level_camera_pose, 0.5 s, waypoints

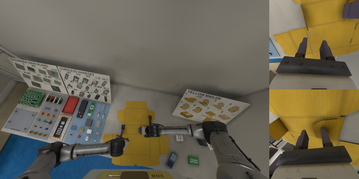R 64 890 -14, -42 91 1, 91 42 -2, 40. L -81 814 -74, 11 98 14, 93 -5 -36, 40. Base. Head 0 69. Camera 921, 0 93 36, 100 0 0
R516723247458591501591542498040 L480703231511598514593495464040 B500500500 E500500

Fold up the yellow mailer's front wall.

L480704217499595532578520441040 E501500
